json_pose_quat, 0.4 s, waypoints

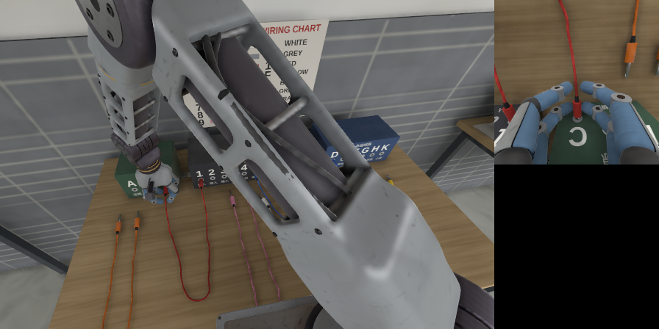R 709 362 49, 9 0 -100, -1 100 0, 11, tips 18 -13 147, 18 13 146, -18 15 147, -18 -14 147. Base. Head -10 47. Camera 251 176 637, 67 -12 -73, -17 -99 0
{"arm": {"position": [0.709, 0.362, 0.049], "rotation": [0.043, -0.005, 0.999, 0.000], "gripper": 0.011, "thumb": [0.018, -0.013, 0.147], "index": [0.018, 0.013, 0.146], "middle": [-0.018, 0.015, 0.147], "ring": [-0.018, -0.014, 0.147]}, "base": [0.000, 0.000, 0.000], "head": [-0.171, 0.816]}

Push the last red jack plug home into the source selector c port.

{"arm": {"position": [0.709, 0.362, 0.048], "gripper": 0.000, "thumb": [0.018, -0.005, 0.147], "index": [0.018, 0.006, 0.147], "middle": [-0.018, 0.014, 0.147]}}
